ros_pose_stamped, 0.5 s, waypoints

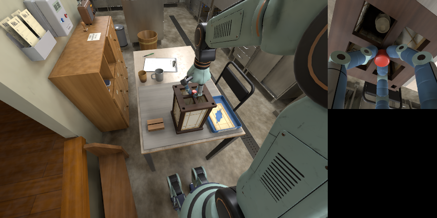R 401 -50 282, -1 -1 -100, 100 -8 0, 17, tips 0 -17 147, 14 8 146, -15 9 147. Base. Camera 50 191 707, 56 -15 -81, -26 -97 0
pose: {position: {x: 0.4013, y: -0.0503, z: 0.2821}, orientation: {x: 0.735, y: 0.678, z: -0.006, w: 0.002}}
gripper: {position: 0.0175}
thumb: {thumb_x: 0.0000, thumb_y: -0.0166, thumb_z: 0.1466}
index: {index_x: 0.0138, index_y: 0.0079, index_z: 0.1463}
middle: {middle_x: -0.0152, middle_y: 0.0091, middle_z: 0.1468}
base: {forward: 0.0000, left: 0.0000, turn_left: 0.000}

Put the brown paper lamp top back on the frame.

pose: {position: {x: 0.4013, y: -0.0504, z: 0.2728}, orientation: {x: 0.735, y: 0.678, z: -0.006, w: 0.002}}
gripper: {position: 0.0039}
thumb: {thumb_x: 0.0000, thumb_y: -0.0156, thumb_z: 0.1465}
index: {index_x: 0.0128, index_y: 0.0079, index_z: 0.1463}
middle: {middle_x: -0.0142, middle_y: 0.0091, middle_z: 0.1468}
base: {forward: 0.0000, left: 0.0001, turn_left: 0.000}
